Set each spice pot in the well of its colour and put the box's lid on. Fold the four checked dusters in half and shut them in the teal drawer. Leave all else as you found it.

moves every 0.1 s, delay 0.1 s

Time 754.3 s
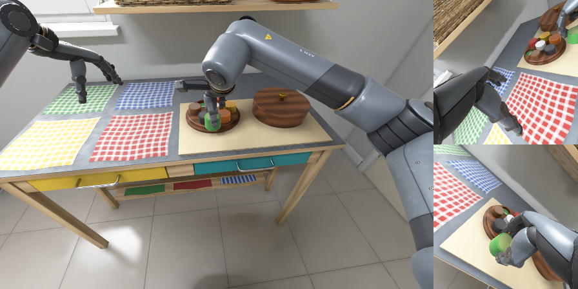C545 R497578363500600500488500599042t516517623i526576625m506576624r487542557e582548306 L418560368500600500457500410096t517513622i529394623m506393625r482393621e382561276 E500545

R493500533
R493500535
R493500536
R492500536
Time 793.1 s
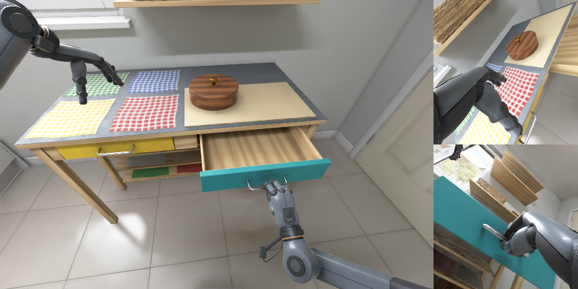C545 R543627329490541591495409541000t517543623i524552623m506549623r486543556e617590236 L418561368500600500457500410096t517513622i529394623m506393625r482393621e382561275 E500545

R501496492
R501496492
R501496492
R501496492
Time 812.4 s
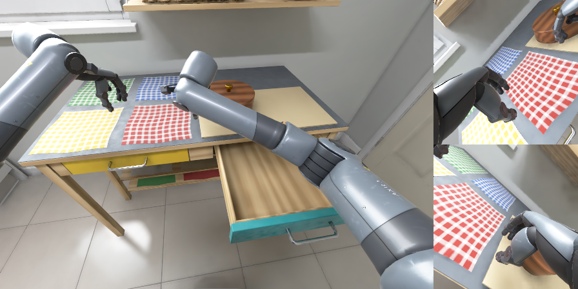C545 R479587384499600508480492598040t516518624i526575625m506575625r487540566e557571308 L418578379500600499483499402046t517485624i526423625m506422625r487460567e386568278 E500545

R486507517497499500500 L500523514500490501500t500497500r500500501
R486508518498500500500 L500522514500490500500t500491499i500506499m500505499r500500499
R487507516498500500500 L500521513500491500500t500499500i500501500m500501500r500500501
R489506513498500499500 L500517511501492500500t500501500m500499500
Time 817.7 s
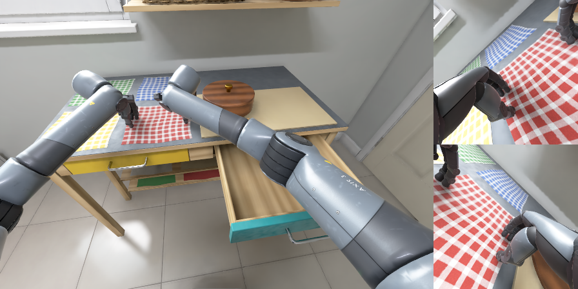C545 R468604398500600500479500598034t516520624i526571624m506570624r487540566e535566308 L417605391500600500508500400033t517479624i526430625m506430625r487460567e393578283 E500545

Rt500505500i500497501 Li499506500m500505500
R500505502t500506500i500497501m500495500 Lt500495500i499506500m500505500
Rt500502499i500496500m500495500 Lt500494500i499507500m500505500
Ri499494499m500495500 Lt500494500i499507499m500505500
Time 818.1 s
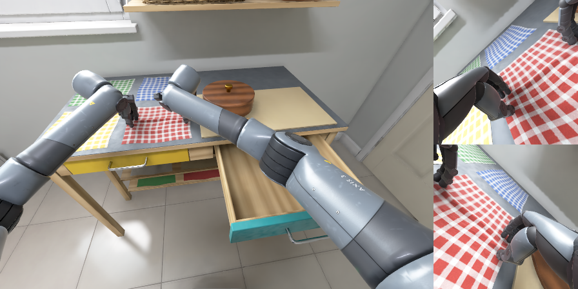C545 R468603398500600500479500598027t516523624i525567625m506565624r487540566e535566308 L417605391500600500508500400024t516476624i525436625m506436625r487460567e393578283 E500545

Rt501500500i499494500m500495500 Lt500494500i499508499m500505500
Rm500495500 Lt501494500i499508499m500505500
Ri500495500m500495500 Lt501493500m500505500
Ri499493499m500495500 Lt501495500i499505500m500506500
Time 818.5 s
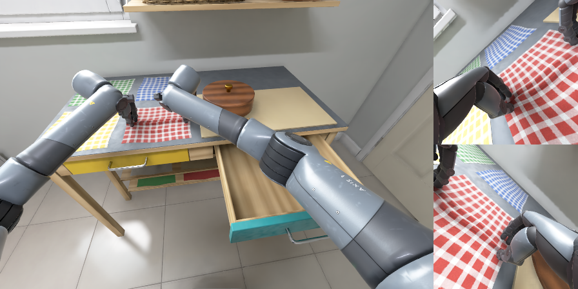C545 R468603398500600501479499598022t516523624i525563625m506559625r487540566e535566308 L417605391500600500508500400013t516472624i524445625m506442625r487460567e393578283 E500545

Ri499493499m500495500 Lt500498499i500505500m500506500
Ri499494500m500495500 L499506502i500505500m500506500
Ri500495500m500495500 Li500505499m500506500
Ri500495500m500495500 L500505501t501491499m500502499
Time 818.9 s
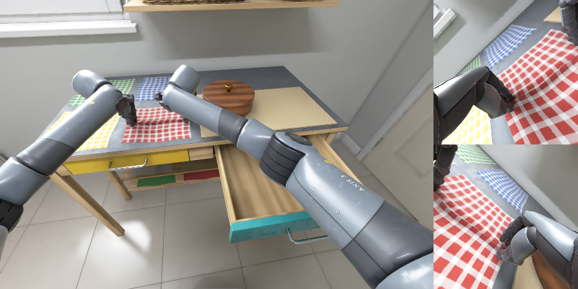C545 R468603398500600500479500598015t517523624i524556625m506553625r487540566e535566308 L417605391500600500508500400006t516472624i524450625m506449625r487460567e393578283 E500545

Ri499494500m500495500 L500505500t502479494i499508497m500507496r500500498
Ri499494499 Lt504468488i499513494m500512492r500500497
Rt501511498i500496498m500497498 Lt504466485i499516492m500513492
Rt502523494i499491496m500493495r500500498 L499505501r500500497
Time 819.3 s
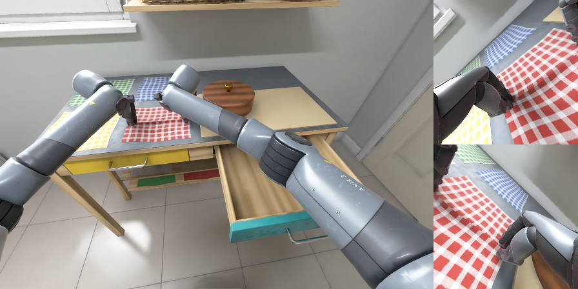C545 R468604398500600500479500598009t517523624i524550625m506548625r487540566e535566308 L418605391500600500508500400000t516466623i524452624m506453623r487460565e393578283 E500545

Rt503534489i499488494m500488492r500500497 L499505501t505469486r500500497
R500505501t503530488i499488494m500488493 Lm500511493r500500497
Rt503529488r500500497 L499506501r500500497
Rt503529488i499487494m500488493r500500497 Lt505469486m500512493r500500497
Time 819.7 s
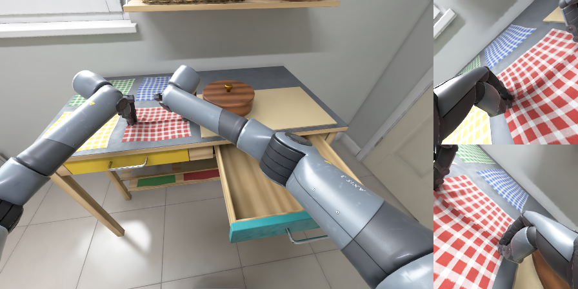C545 R468604398500600500479500598000t518532622i523547623m506545622r487540564e535566308 L417605391500600500508500400000t515465623i524452624m506453623r487460561e393578283 E500545

Rt503530488i499486494
Rr500500497 Lr500499498
Rt503530487i499485493 Lr500499498
Rt503531487r500501497
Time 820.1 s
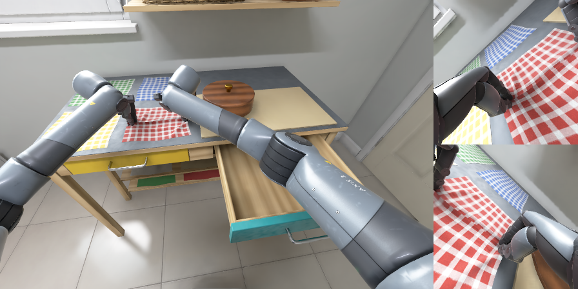C545 R468604398500600500479500598000t517533623i523546623m506543622r487540560e535566308 L418605391500600500508500400000t515465623i524452624m506454623r487459558e393578283 E500545

Lr500499499
Rr500501498
Rr500501499 Lr500498499
R502506502r500501499
Rr500501499
hold
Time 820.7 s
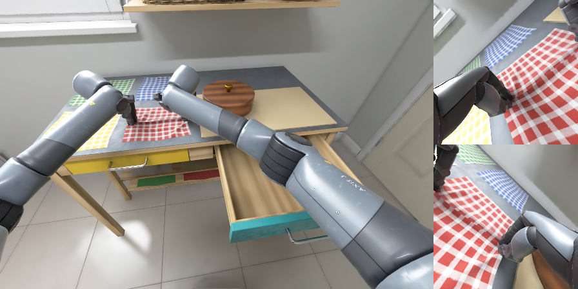C545 R468603398500600500479500598000t517533623i523546623m506543622r486542557e535566308 L418605391500600500508500400000t515465623i524452624m506454623r486457556e393578283 E500545

hold
R502505502
hold
hold
R501506502
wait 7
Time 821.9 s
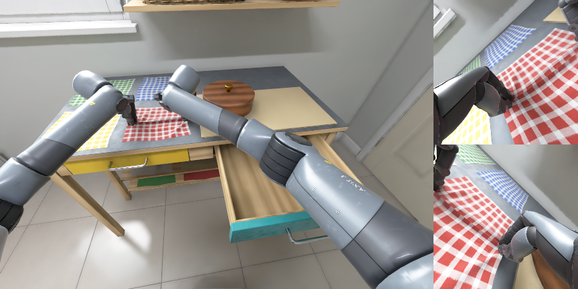C545 R468603398500600500479500598000t517533623i523546623m506543622r486543556e535566308 L418605391500600500508500400000t515465623i524452624m506454623r486457556e393578283 E500545

hold
hold
hold
hold
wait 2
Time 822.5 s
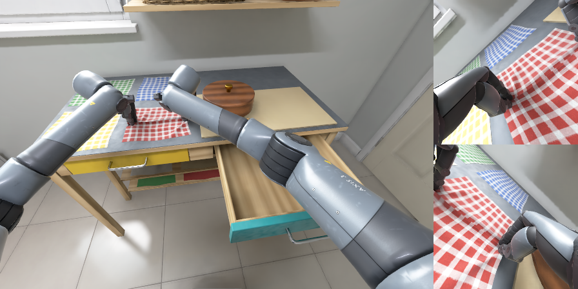C545 R468603398500600500479500598000t517533623i523546623m506543622r486543556e535566308 L418605391500600500508500400000t515465623i524452624m506454623r486457556e393578283 E500545

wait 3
R502503502 L499504501
R502499502 L499500501
R501495502 L499496501
R500491501t504531486 L500491500
R500488500 L500487500
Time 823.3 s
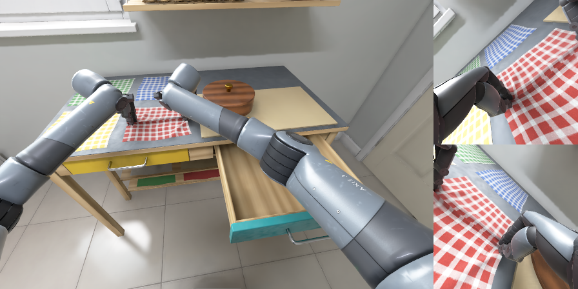C545 R469602397500600500479500598000t517534623i523546623m506543622r486543556e536566307 L418605390500600499508499400000t515465623i524452624m506454623r486457556e393578282 E500545

R501487499 L500486500
R501488500 L500488500
R500488500 L500488500
R500488500 L500489499
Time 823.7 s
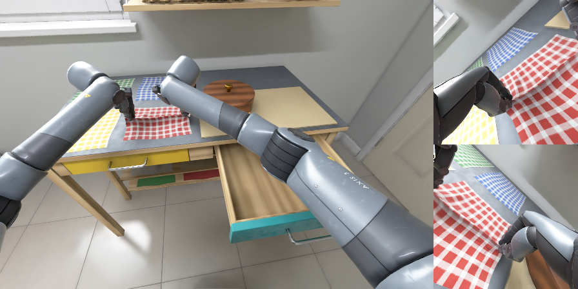C545 R469597398500600500479500598000t517534623i523546623m506543622r486543556e536564308 L418599391500600500508500400000t515465623i524452624m506454623r486457556e393576283 E500545

R500490500 L500490499
R500493500 L500492500
R500495500 L500495500
R500497500 L500498500
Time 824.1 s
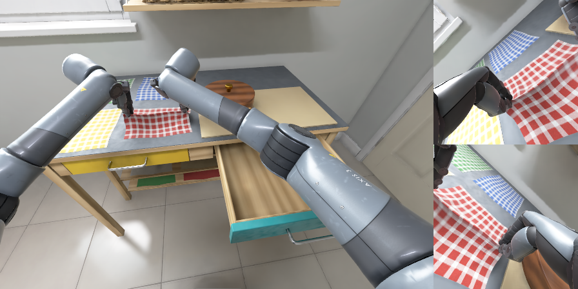C545 R469593398500600500479500598000t517534623i523546623m506543622r486543556e535562309 L418595391500600500508500400000t515465623i524452624m506454623r486457556e393574284 E500545

hold
hold
hold
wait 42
R501492499 L500492499501500501500
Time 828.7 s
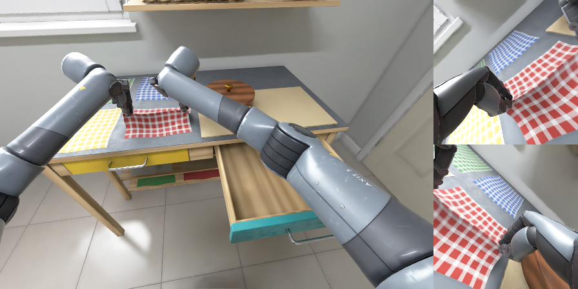C545 R468592398500600500479500598000t517534623i523546623m506543622r486543556e535561308 L418595391500600500508500400000t515465623i524452624m506454623r486457556e393574284 E500545

R501483498501500500500 L500483498
R501476497502500500500 L501475496502500500500
R501472496502500501500 L502471495502500500500
R501470494502499501500 L502470493502500500500
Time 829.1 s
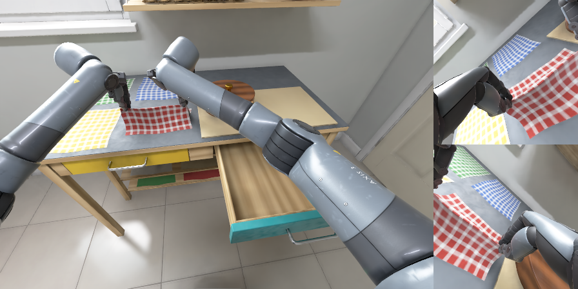C545 R469585397500600502479498598000t517534623i523546623m506543622r486543556e536560309 L418587390500600502508502400000t515465623i524452624m506454623r486457556e392572285 E500545

R504469492502499500500 L504469491503500500500
R509473486503500500500 L508472486503500501500
R513480480504500501500e528507504 L513479480503500501500
R518488476504500501500e534513502 L517487476504500500500
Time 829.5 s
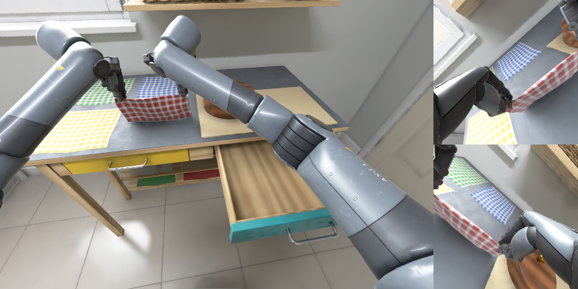C545 R471572392499600506478493597000t517534623i523546623m506543622r486543556e542558310 L420575385499600506508506400000t515465623i524452624m506454623r486457556e390569284 E500545

R520495473503500501500 L519494474504500500500
R520498473503500501500 L519498473504500500500e491503485
R520499473503500501500 L520500473503500500500
R521500473502500500500 L521499473503500501500
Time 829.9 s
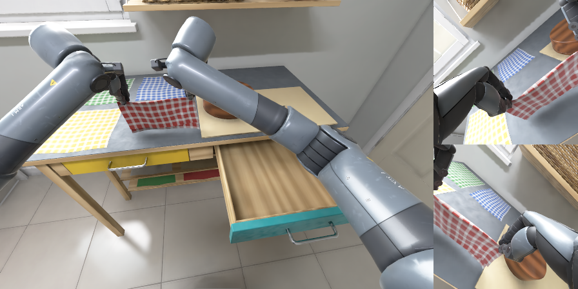C545 R479570381497599513478487597000t517534623i523546623m506543622r486543556e556565310 L428572373499599513508513401000t515465623i524452624m506454623r486457556e386571278 E500545

R522501474502500500500 L522500474503500501500
R524501477503500501500 L523500477503500500500
R526501479502500501500 L525501478503501500500
R528502481502500500500 L528501481502501500500
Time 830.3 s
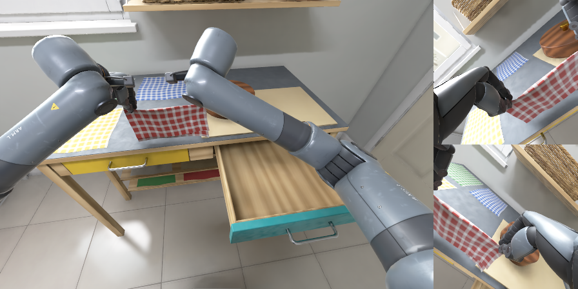C545 R489570370496598518479482596000t517534623i523546623m506543622r486543556e568572307 L438572363498598518508518402000t515465623i524452624m506454623r486457556e384573273 E500545

R529502484502500500500 L529502484502500500500
R530503487 L530502487
R531503490 L532503490
R532503494e527505486 L533503493
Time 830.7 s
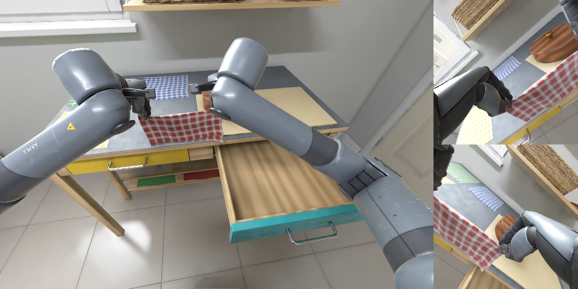C545 R502571364495598521479479595000t517534623i523546623m506543622r486543556e579578301 L451573356498598521508521403000t515465623i524452624m506454623r486457556e387575276 E500545

R533503497 L532503496
R533504498 L533504498
R533504499 L533504499
R533504500 L533504500
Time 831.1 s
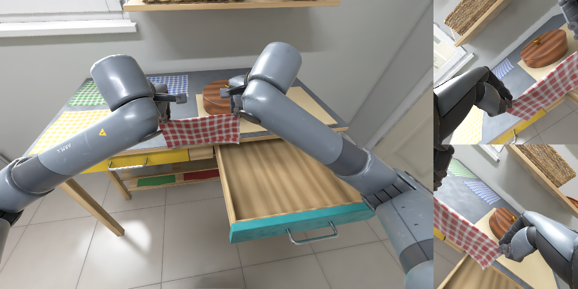C545 R516572362496598520479479595000t517534623i523546623m506543622r486543556e590580295 L465574354498598521508521403000t515465623i524452624m506454623r486457556e394576285 E500545

R533504500 L533504500
R533504501 L533504500e523496520
R532504500 L533503500
R533504500 L533504500
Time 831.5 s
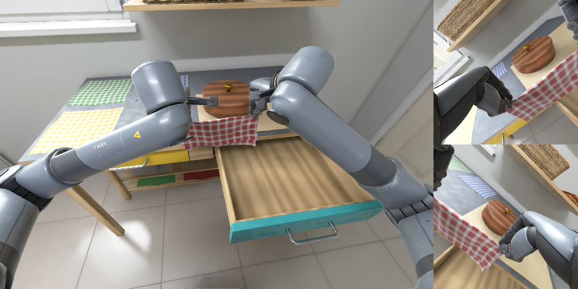C545 R531574362496598520479479595000t517534623i523546623m506543622r486543556e599582286 L479576354498598521508521402000t515465623i524452624m506454623r486457556e404576294 E500545

R534504500 L533504500
R533504500 L533504500
R532503500 L533504500
R532503500 L532503500
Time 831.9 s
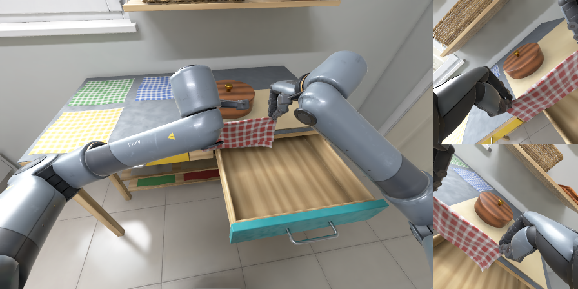C545 R545576362496598520478479595000t517534623i523546623m506543622r486543556e607583277 L494578354498598521508521402000t515465623i524452624m506454623r486457556e415575301 E500545

R533504500 L532504500
R533505500 L533505500e526495510
R532506501 L532506500
R531510501 L530509500
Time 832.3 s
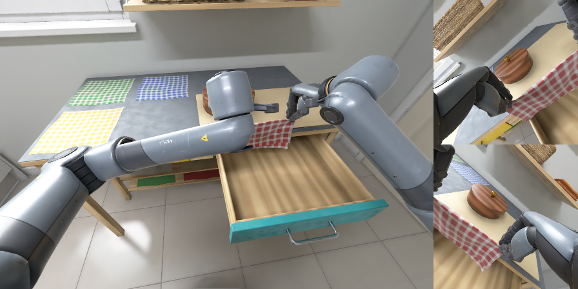C545 R559578362496598520478479595000t517534623i523546623m506543622r486543556e612584268 L508580354498598521508521402000t515465623i524452624m506454623r486457556e427574306 E500545

R529514501 L529514500
R525520500 L526520501
R522524501 L522524501
R518524501 L517524501
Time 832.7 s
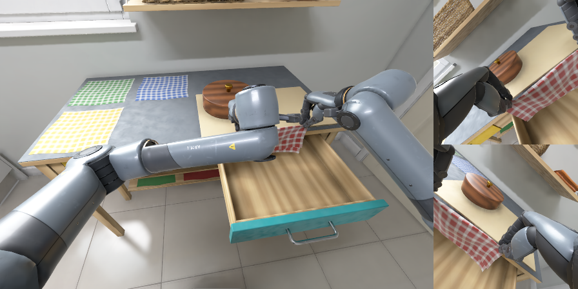C545 R571585362496598520478479595000t517534623i523546623m506543622r486543556e615586260 L520587354498598520508521402000t515465623i524452624m506454623r486457556e437575307 E500545

R514522501 L513523501
R510517501 L510518501e505503499
R507512500 L507512501
R504507500 L504506500
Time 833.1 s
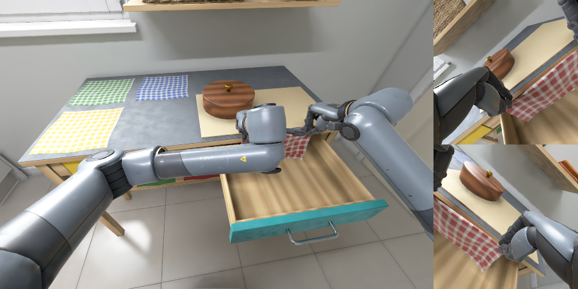C545 R577593363496598520478479595000t517534623i523546623m506543622r486543556e615589254 L526596355498598521508521402000t515465623i524452624m506454623r486457556e442577307 E500545

hold
hold
hold
hold
